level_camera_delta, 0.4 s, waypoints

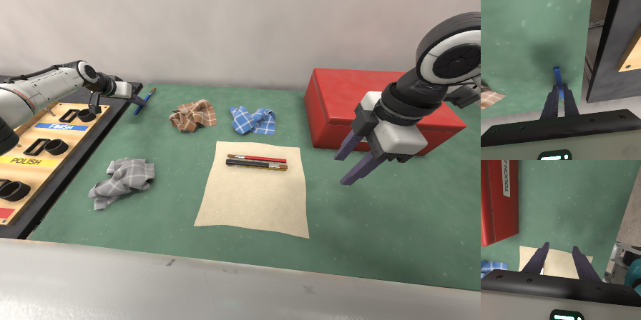R 253 345 224, 0 100 1, -11 1 -99, 60. L -434 450 631, 8 79 61, -99 0 13, 12. Base. Head 6 54. Camera 1268, 0 81 58, 100 0 0

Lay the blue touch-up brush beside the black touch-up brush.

L501495498500500500494 B500500500
